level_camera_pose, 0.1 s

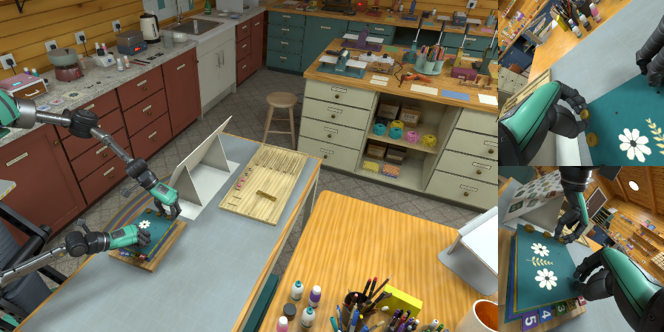R -358 896 712, 36 91 22, 75 -42 50, 3, tips 15 38 124, 23 56 126, 6 56 126, -10 40 66, -21 39 60. L -294 898 846, 0 100 1, -95 -1 30, 16, tips 14 -30 124, 24 -62 126, 6 -60 125, -10 -43 56, -22 -42 51. Base. Camera 977, 1 61 79, 100 -1 0
R411724428536591522575458550003t500500500i500500500m500500500r500500500l500500500 L427724462500600501405499530016t500500500i500500500m500500500r500500500l500500500 B500500500

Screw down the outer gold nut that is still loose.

R410726428536591521576458550016t498486503i500499500m500499500 L427724461500600501402500481019t501501500i500497500m500497500
